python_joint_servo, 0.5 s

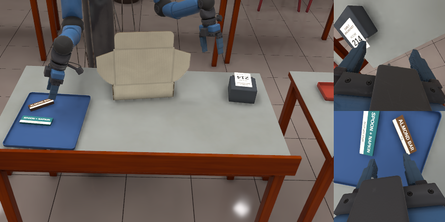R joints 29 7 103 -20 -104 71, 405 -476 106, -9 -32 -94, -97 26 0, 57. L joints 6 11 109 0 -101 -90, 553 263 171, 34 3 -94, -94 -10 -34, 94. Torso joints 715. Base. Camera 1682 -820 1045, -62 46 -63, 56 83 5
right.servo_j([0.500, 0.124, 1.793, -0.341, -1.823, 1.233])
right.gripper.move(0.057)
left.servo_j([0.101, 0.196, 1.911, 0.003, -1.759, -1.569])
left.gripper.move(0.094)
torso.move(0.715)
base.move(0.000, 0.000, 0.000)

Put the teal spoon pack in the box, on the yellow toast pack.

right.servo_j([0.579, 0.394, 1.327, -0.344, -1.738, 1.588])
left.servo_j([0.103, 0.195, 1.913, 0.005, -1.760, -1.571])
